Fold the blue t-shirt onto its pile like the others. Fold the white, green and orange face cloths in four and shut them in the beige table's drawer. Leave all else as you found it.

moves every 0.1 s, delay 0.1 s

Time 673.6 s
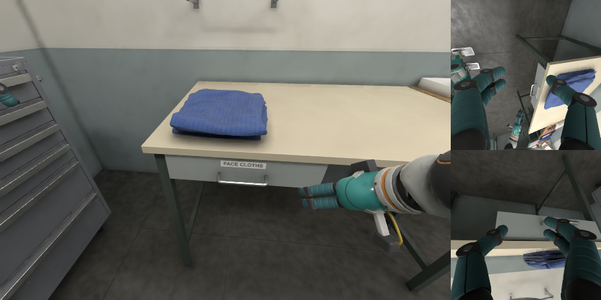C534 R554571316488576564402500481062t500460645i512539646m488539647e608470265 L411526312524592531509466593069t500544646i512458647m488457647e366439234 E506534

R506491489497501499500i500504500m500504500 Li500496500
R507490489497500500500t500494500i500506500m500506500 Lt500505500i500495500m500495500
R507489488497500500500t500497500i500504500m500504500 Lt500504500i500495500m500495500
R507488488497501499500t500494500i500506500m500506500 Lt500505499i500495499m500495499
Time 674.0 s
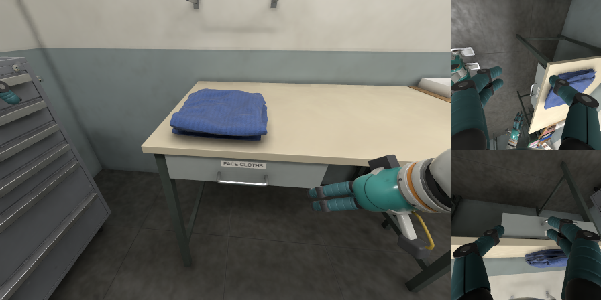C534 R557566311489579560402500482073t500454645i512544647m488544647e610464263 L411526312524592531509466593079t500549646i512453647m488453647e366439234 E506534

R508488489496501499500t500497500i500504500m500503500 Lm500496499
R508487489496501499500t500494500i500506500m500506500 Lt500504500i500496500m500496500
R508487488497501499500t500497500i500503500m500503500 Lm500497500
R509487488497501500500t500494500i500506500m500506500 Lt500504500i500495500m500496500
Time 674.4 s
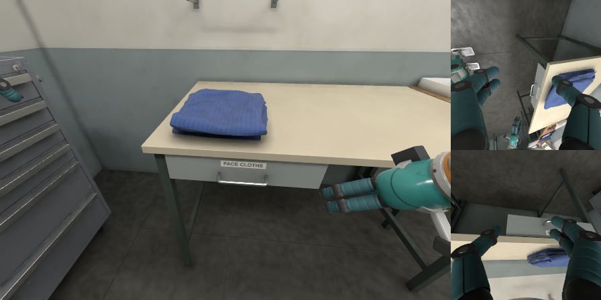C534 R560561306491582556401500483083t500449645i512550647m488550647e613457261 L411526312524592531509466593089t500554645i512448647m488448647e366439234 E506534

R509486488497500500500t500497500i500502500m500503500 Li500498500
R509486488497500499500t500494500i500506500m500507500 Lt500505500i500495500m500495500
R509486488497501499500t500498500i500502500m500502500e511488485 Lt500503500i500497500m500497500
R509485488497501500500t500493500i500507500m500507500e515491481 Lt500505500i500495500m500495500
